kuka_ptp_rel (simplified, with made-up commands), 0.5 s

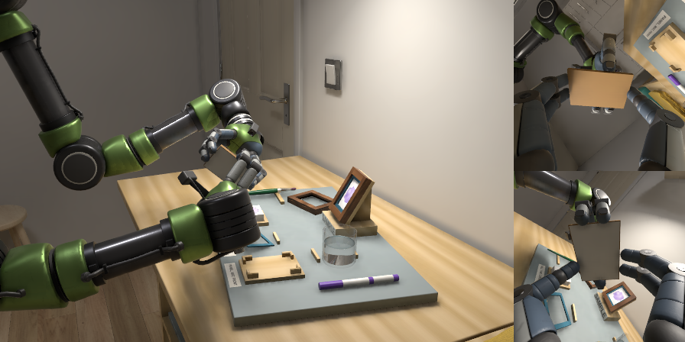R joints -5 -1 103 72 -94 -36, 497 42 1034, 35 91 21, 56 -38 74, 53, tips 0 -35 132, 12 36 135, -12 35 135. L joints 6 11 104 55 -97 -128, 491 52 1040, -36 -91 -20, 75 -15 -65, 78, tips 0 47 145, 12 -48 147, -12 -48 147. Torso joints 639. Base. Camera 384 -812 1310, 17 94 -30, 98 -18 -2

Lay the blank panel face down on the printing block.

R: PTP_REL {A1 0.65, A2 -0.42, A3 0.23, A4 0.11, A5 -0.55, A6 -0.37}
R: GRIP(53.4)
R: SET_thumb({thumb_x 0.0, thumb_y -1.0, thumb_z 0.9})
L: PTP_REL {A1 2.39, A2 2.29, A3 0.67, A4 -4.97, A5 -3.41, A6 -1.94}
L: GRIP(63.4)
